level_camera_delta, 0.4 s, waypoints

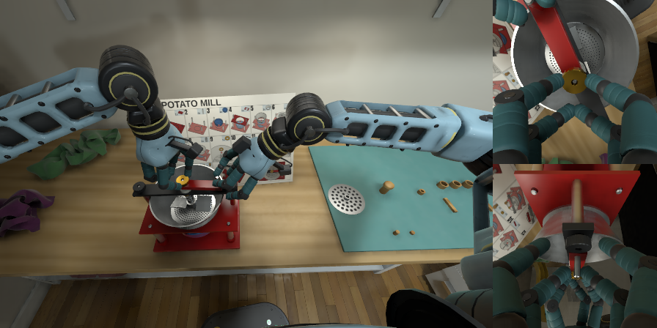R -49 354 257, -67 74 -3, 4 0 -100, 50, tips 19 -33 131, 19 33 131, -19 14 131, -19 -13 131. L -158 343 258, 0 100 0, -40 0 -91, 19, tips 19 17 130, 19 -18 131, -19 -6 127, -19 6 127. Base. Camera 1410, 0 76 65, 100 0 0

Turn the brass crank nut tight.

R500500500500500499501i500501500m500496501r500500500 L504499506500549500485t500486494i500524490m500510495r500490495 B500500500
